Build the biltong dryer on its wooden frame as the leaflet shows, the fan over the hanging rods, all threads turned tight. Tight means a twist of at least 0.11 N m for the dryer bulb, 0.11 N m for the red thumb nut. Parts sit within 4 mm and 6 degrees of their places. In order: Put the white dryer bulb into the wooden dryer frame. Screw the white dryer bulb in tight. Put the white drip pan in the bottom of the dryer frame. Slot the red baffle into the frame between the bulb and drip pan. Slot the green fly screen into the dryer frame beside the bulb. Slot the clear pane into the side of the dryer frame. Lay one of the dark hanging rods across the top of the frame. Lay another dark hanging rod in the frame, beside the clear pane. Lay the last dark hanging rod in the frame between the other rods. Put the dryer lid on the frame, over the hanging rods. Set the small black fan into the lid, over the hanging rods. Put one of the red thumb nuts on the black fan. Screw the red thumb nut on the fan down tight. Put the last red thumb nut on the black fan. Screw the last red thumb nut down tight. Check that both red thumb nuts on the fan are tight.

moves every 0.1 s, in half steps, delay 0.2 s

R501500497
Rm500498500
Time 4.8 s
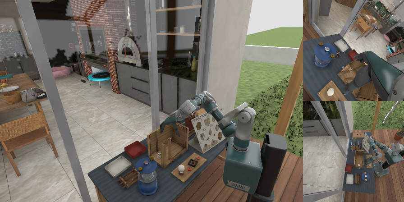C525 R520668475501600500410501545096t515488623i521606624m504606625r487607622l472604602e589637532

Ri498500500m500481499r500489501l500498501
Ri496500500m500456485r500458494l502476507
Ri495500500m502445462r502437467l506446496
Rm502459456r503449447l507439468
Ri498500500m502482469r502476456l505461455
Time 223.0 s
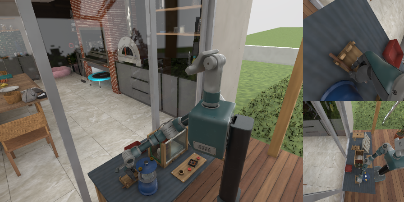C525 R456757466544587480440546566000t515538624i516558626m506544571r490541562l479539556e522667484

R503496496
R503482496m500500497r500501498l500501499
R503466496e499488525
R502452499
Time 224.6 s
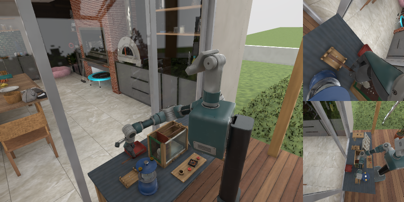C525 R459708480538592488437536569000t515537624i516557626m506544564r490542558l478541552e529650516

R541456589513498509500
R554464585513498507500
R565470579513500507500
R575478574511500508500
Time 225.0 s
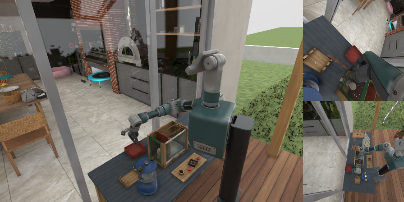C525 R466699500532595496434525571000t515537624i516557626m506544564r490542558l478541552e540644530

R582482568510500506500e595480555
R588488563510500506500e599478549
R591492557510500506500
R598498551509498504500
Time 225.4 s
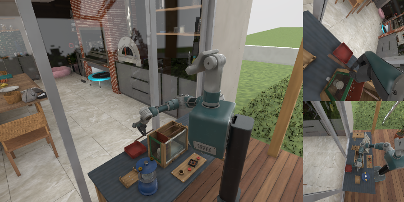C525 R481694515527596503433516573000t515537624i516557626m506544564r490542558l478541552e559641541

R599498549509500504500t502508498i501492497
R599502546506500504500
R599502544507500505500
R601506545509500504500
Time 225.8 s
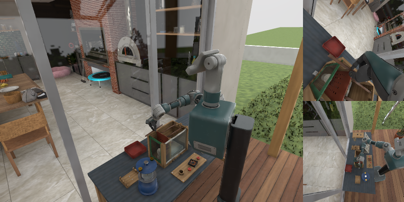C525 R501694527523597509433509573000t515537625i516557626m506544564r490542558l478541552e582637546

R600508543509500504500e619454496
R591512539509500504500
R577514533508500507500
R556522523507500505500
